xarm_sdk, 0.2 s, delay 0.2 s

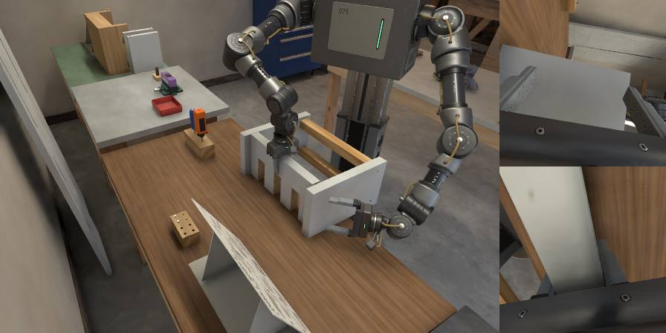R 456 -92 141, 0 0 -100, 93 -38 0, 35. L 561 162 125, 29 -96 -3, 0 -3 100, 110. Base. Camera 1399 450 937, -65 -48 -59, -59 81 -1
right.set_servo_cartesian([456.2, -92.5, 140.6, 180.0, -0.1, 67.7])
right.set_gripper_position(270)
left.set_servo_cartesian([560.6, 162.5, 124.8, 91.6, -0.4, 17.0])
left.set_gripper_position(846)
base.move(0.0, 0.0, 0.0)

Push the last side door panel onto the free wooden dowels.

right.set_servo_cartesian([455.5, -92.6, 140.5, 180.0, 0.0, 67.5])
right.set_gripper_position(0)
left.set_servo_cartesian([553.4, 142.8, 97.4, 90.5, 0.6, 18.1])
